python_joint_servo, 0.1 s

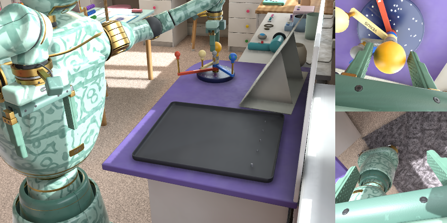R joints 141 59 -97 114 -108 128 -168, 451 -238 295, 0 0 -100, 0 -100 0, 110. L joints 134 112 -88 69 125 -144 -154, 219 788 138, 2 0 -100, -27 96 -1, 56. Torso joints 207. Base. Camera 1030 -597 671, -55 70 -47, 80 60 -5
right.servo_j([2.466, 1.022, -1.698, 1.991, -1.884, 2.237, -2.933])
right.gripper.move(0.110)
left.servo_j([2.343, 1.948, -1.543, 1.213, 2.186, -2.508, -2.691])
left.gripper.move(0.056)
torso.move(0.207)
base.move(0.000, 0.000, 0.000)

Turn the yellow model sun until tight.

right.servo_j([2.465, 1.023, -1.698, 1.992, -1.883, 2.236, -2.932])
left.servo_j([2.345, 1.930, -1.532, 1.208, 2.208, -2.542, -2.417])
